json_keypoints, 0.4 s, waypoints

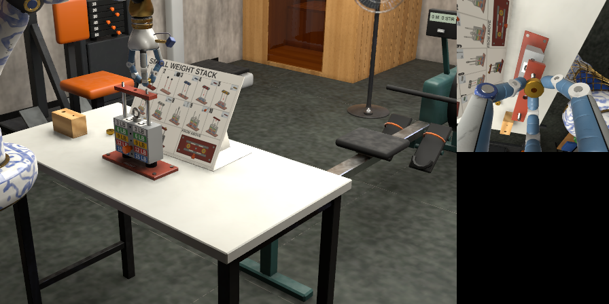R 494 -198 285, -1 -2 -100, -98 22 1, 23, tips 0 -19 147, 19 11 147, -15 9 146. Base. Camera -611 -1532 773, 68 62 -39, 67 -74 0
{"arm": {"points": [495.6, -195.6, 404.6, 515.5, -202.3, 284.5, 473.3, -192.8, 284.8], "thumb": [0.0, -19.1, 146.6], "index": [19.4, 11.1, 146.9], "middle": [-15.0, 9.2, 146.1]}, "base": [0.0, 0.0, 0.000]}

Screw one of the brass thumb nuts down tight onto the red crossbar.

{"arm": {"points": [498.5, -197.4, 386.6, 511.1, -203.7, 266.6, 483.1, -197.3, 266.7], "thumb": [0.0, -2.7, 139.1], "index": [-2.0, -3.4, 134.9], "middle": [3.6, -1.8, 135.2]}, "base": [0.0, -0.2, 0.000]}
